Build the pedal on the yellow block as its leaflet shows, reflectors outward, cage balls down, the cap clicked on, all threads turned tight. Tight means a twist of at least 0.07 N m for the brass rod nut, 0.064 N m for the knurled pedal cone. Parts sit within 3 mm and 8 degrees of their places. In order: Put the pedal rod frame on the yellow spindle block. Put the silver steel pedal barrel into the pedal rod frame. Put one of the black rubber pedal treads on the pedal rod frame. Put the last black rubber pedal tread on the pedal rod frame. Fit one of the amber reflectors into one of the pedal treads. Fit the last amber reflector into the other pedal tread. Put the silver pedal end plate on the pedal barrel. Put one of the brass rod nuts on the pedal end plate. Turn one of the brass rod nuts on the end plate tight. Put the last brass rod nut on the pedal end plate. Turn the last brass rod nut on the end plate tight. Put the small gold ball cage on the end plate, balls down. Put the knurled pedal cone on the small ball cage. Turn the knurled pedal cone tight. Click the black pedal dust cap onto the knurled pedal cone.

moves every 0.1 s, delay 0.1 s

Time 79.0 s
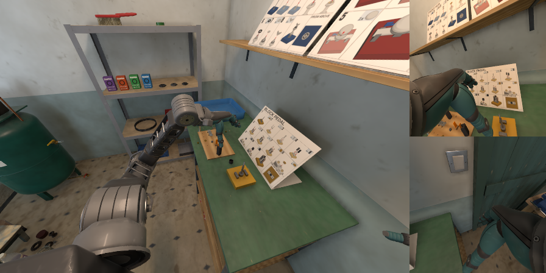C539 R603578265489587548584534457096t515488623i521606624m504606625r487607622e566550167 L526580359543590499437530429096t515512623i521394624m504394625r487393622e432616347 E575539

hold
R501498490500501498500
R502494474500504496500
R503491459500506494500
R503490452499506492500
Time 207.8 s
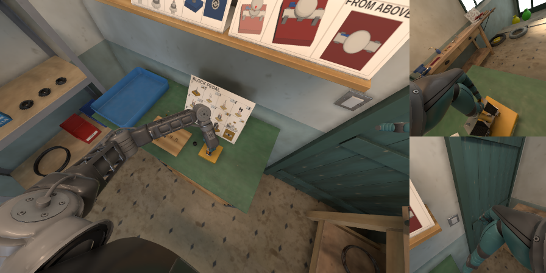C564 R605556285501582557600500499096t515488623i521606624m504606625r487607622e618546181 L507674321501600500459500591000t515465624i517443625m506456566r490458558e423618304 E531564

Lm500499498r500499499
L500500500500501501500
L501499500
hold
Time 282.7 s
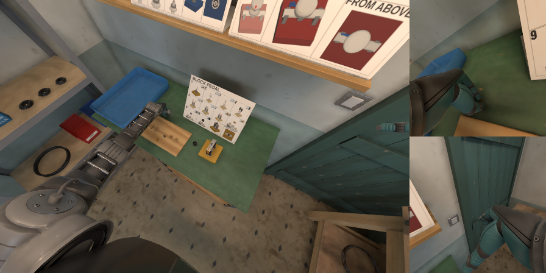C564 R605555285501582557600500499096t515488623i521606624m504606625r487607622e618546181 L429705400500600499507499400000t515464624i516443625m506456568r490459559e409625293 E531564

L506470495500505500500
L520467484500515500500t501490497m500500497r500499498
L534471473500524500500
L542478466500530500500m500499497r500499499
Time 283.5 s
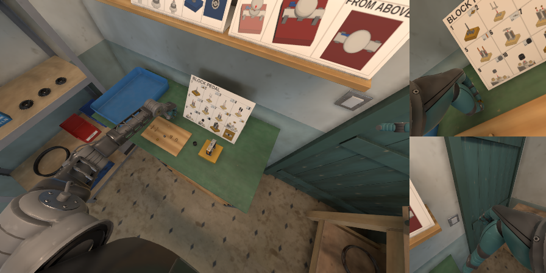C564 R605555285500582557600500499096t515488623i521606624m504606625r487607622e618546181 L452685382500600500453500412000t515465624i516444625m506455563r490458556e392621287 E531564

L545483466500533500500
L545482467500532499500
L544483466499532499500
L544482467499532499500
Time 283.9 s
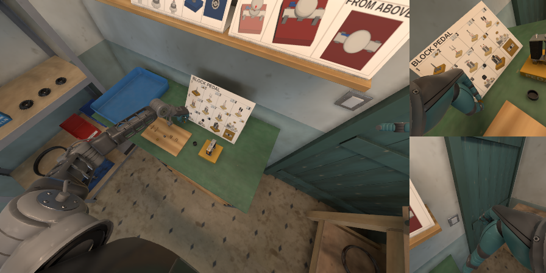C564 R605556285501582557600500499096t515488623i521606624m504606625r487607622e618546182 L473677365500600500414500449000t515465624i516444625m506455563r490457556e391617291 E531564

L545482467499532499500
L545482467500533500500
L545481467500533500500
L544481467499532500500
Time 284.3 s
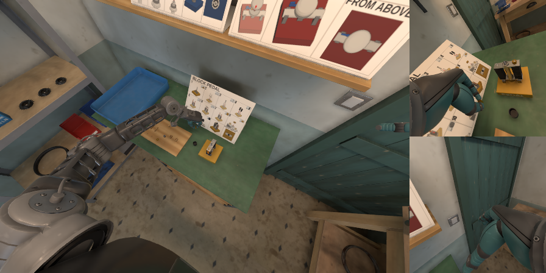C564 R605556285501582557600500499096t515488623i521606624m504606625r487607622e618546182 L490670353500600500401500490000t515465624i516444625m506455563r490457556e398618295 E531564

L543483467499531500500
L540491470500528499500
L534500475500524500500
L520512484500515500500
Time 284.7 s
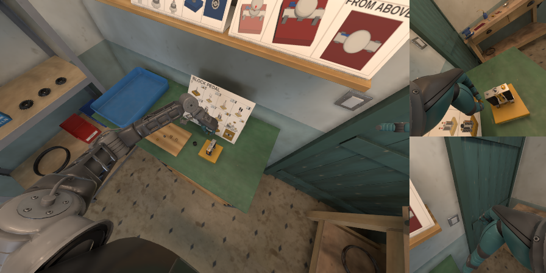C564 R605555285501582557600500499096t515488623i521606624m504606625r487607622e618546181 L510664337501600500408500540000t515465624i516444625m506455563r490457556e417619302 E531564

L508520494499506500500
L501516498
L500505500500500500500
L500500501
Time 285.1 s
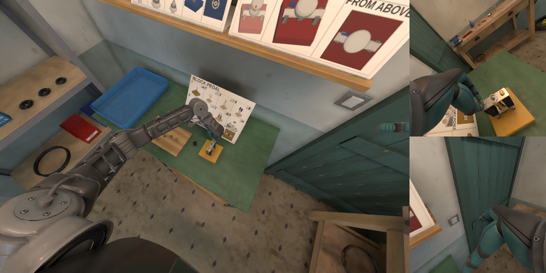C564 R605556285501582557600500499096t515488623i521606624m504606625r487607622e618546182 L514670334500600500412500548000t515465624i516444625m506455563r490457556e420621301 E531564

hold
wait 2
L500501500
L500503499500500499500
L500505498
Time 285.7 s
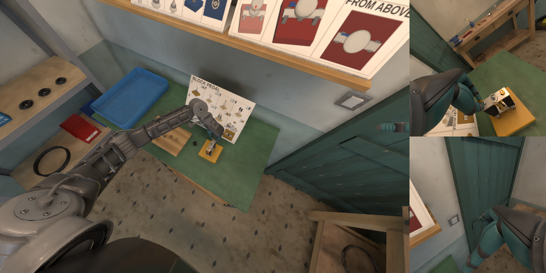C564 R605555285501582557600500499096t515488623i521606624m504606625r487607622e618546181 L514670334500600500412500548000t515465624i516444625m506455563r490457556e420621301 E531564

L500505499499500499500
L500504500
L500504500
L500504499
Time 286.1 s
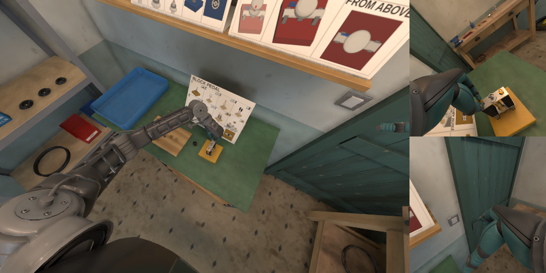C564 R605555285501582557600500499096t515488623i521606624m504606625r487607622e618546181 L514672334502600499412502548000t515465624i516444625m506455563r490457556e420622300 E531564

hold
L500501500
hold
hold
L500500501501516501500t502490497i501508498r500499500
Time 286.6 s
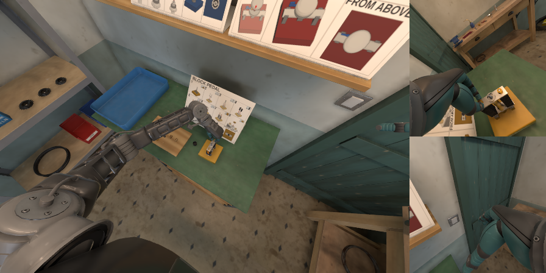C564 R605555285501582557600500499096t515488623i521606624m504606625r487607622e618546181 L514673334502600499412502548000t515465624i516444625m506455563r490457556e420622300 E531564

L501501501501532501500
L501501501501538501500
L500501500501539501500
L500501500500539501500i502510496
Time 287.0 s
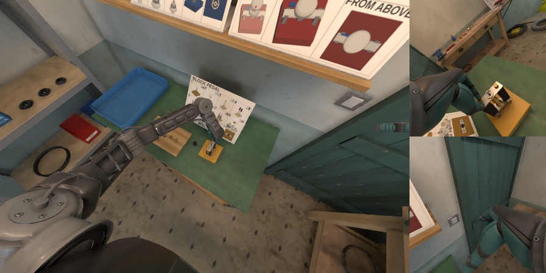C564 R605555285501582557600500499096t515488623i521606624m504606625r487607622e618546181 L514673334501600500436500577000t517464624i516443626m506455563r490457556e429618304 E531564

L500500501500536501500
L500500501500522500500
L499501500500508500500
hold
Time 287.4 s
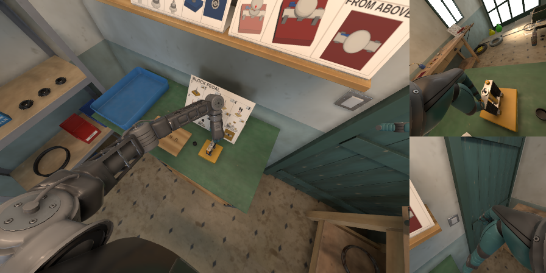C564 R605555285501582557600500499096t515488623i521606624m504606625r487607622e618546182 L514673334501600499480501598000t517464624i516443625m506455563r490457556e442613308 E531564

L500500501t499491497
hold
Lt499493498i501507498
Lt500498499i500503499
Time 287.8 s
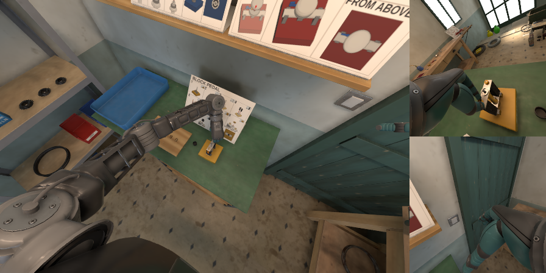C564 R605555285501582557600500499096t515488623i521606624m504606625r487607622e618546182 L514673334501600500481501598000t516464624i516443625m506455563r490457556e443613308 E531564

L500501500500496500500t500501500i500499500
L500501500500476500500t501504500i500497500
L500501500500455500500
L498501499500445500500
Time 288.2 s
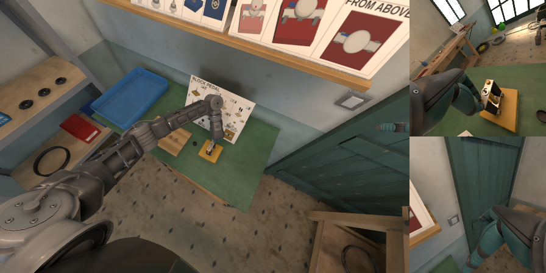C564 R605555285501582557600500499096t515488623i521606624m504606625r487607622e618546181 L514673334500600500457500591004t517466624i516440626m506455563r490457556e434617305 E531564

L499500499500443500500t500501500i500499500m500500501r500501501e448516481
L500499500500444499500t499500500m500500502r500501502
L500499500500446498500m500501505r500502504e462517473
L500500499500447498500t498501500i499499500r500502506e475523466
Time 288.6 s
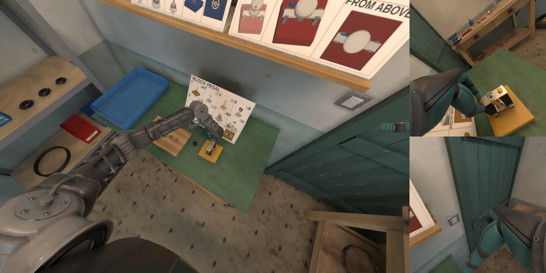C564 R605556285500582557600500499096t515488623i521606624m504606625r487607622e618546181 L514674334499600500404499529006t517468624i516439626m506455564r490458558e415624296 E531564

L500500499500449499500m500502505r500502506
L500499501500464499500m500502504r500501505
L500499501501484499500m500501504
Lr500500502
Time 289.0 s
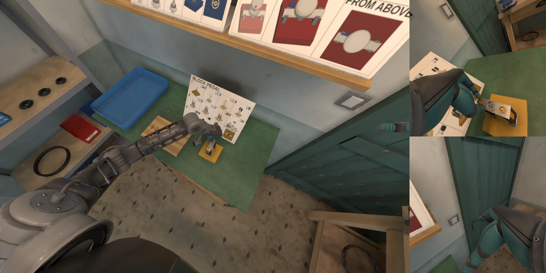C564 R605555285500582557600500499096t515488623i521606624m504606625r487607622e618546181 L514674334500600500405500469006t515469624i515438626m506458570r490460565e411630287 E531564

Lm500500502
Lm500499502
hold
Lt500498500i500502499m500499502
L501500500499500500500t501496499i501506498m500499500r500500499
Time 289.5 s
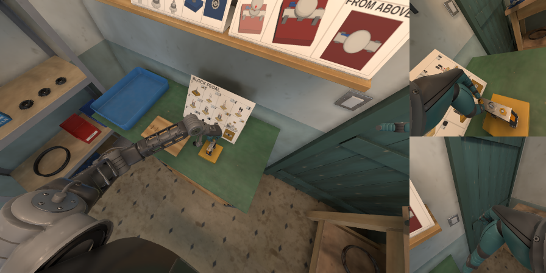C564 R605556285501582557600500499096t515488623i521606624m504606625r487607622e618546181 L514674334500600501405500468006t515468624i515438625m507457574r490460566e411630287 E531564

L501500499t500496500i500503500m500499501r500500501
Lt500498500i500502500r500500499
L500500499500507500500t501494498i501506498m500500498r500499498
L500501500500526500500t501491497i502510496m500500497r500500497
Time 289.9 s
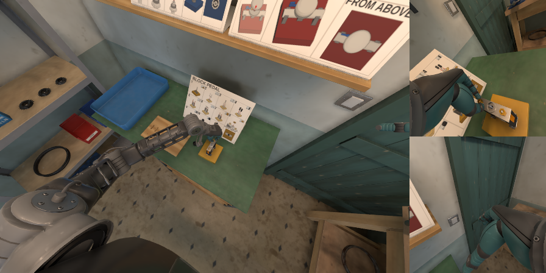C564 R605556285501582557600500499096t515488623i521606624m504606625r487607622e618546182 L514674334500600500404500472002t515466624i516441625m507456574r490460565e411630287 E531564

L500500501500543500500m500500497r500500497e511485524
L500499502500550500500t500492498i501508498m500500497r500500497
L501499501500553500500m500500497r500500497
L501499501500555500500m500500497r500500497
